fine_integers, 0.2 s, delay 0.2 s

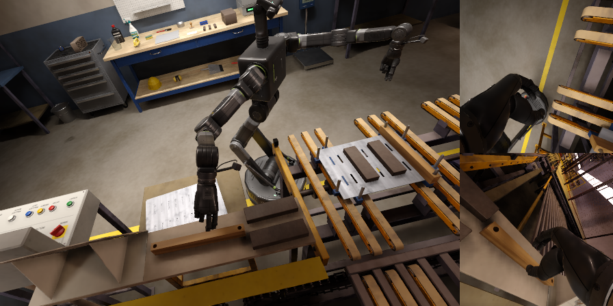R 140 -888 361, -22 -26 -94, 61 -79 7, 43, tips 15 18 125, 24 76 126, 6 76 125, -10 41 66, -22 39 59. L 605 234 311, -3 -65 -76, 2 -76 65, 28, tips 15 -26 124, 24 -68 125, 6 -68 125, -10 -40 66, -21 -39 59. Base. Camera 504 -1137 1065, -45 55 -70, 87 46 -18
13978,-88788,36074,27778,9316,-4434,4304,1505,1763,12461,2409,7578,12582,637,7557,12511,-987,4064,6555,-2167,3882,5901,60478,23446,31117,24361,61,-472,2767,1460,-2552,12430,2380,-6820,12522,620,-6818,12519,-992,-4016,6604,-2122,-3945,5911,0,0,0

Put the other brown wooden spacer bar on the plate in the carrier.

9977,-93784,35244,27691,9130,-4538,4298,1509,1769,12462,2407,7580,12580,639,7534,12508,-991,4065,6532,-2148,3884,5912,60468,23456,31117,24351,64,-485,2802,1476,-2562,12427,2352,-6900,12523,618,-6753,12524,-1000,-4021,6562,-2093,-3949,5913,-3,-6,0
